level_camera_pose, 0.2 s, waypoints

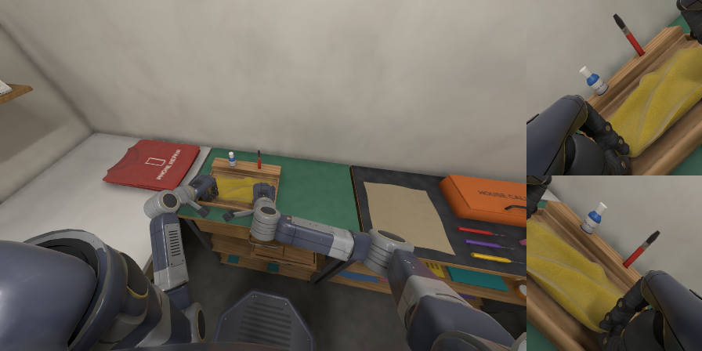R -15 577 365, -1 95 31, -4 -31 95, 0, tips 16 29 123, 22 42 122, 5 40 122, -10 43 56, -22 42 51. L -191 577 398, 13 95 29, -38 31 -87, 0, tips 17 -30 123, 23 -43 123, 5 -39 121, -10 -43 56, -22 -42 51. Base. Camera 608, 0 77 64, 100 0 0
R496644341499595531496469595000t500500500i500500500m500500500r500500500l500500500 L452644349513595529462531413000t500500500i500500500m500500500r500500500l500500500 B500500500

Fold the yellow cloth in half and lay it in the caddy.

R496645341499595531496469595000t502527490i496492496m499493495l501499500 L452645349513595528462531413000t502472489i495510495m499506496l501500501
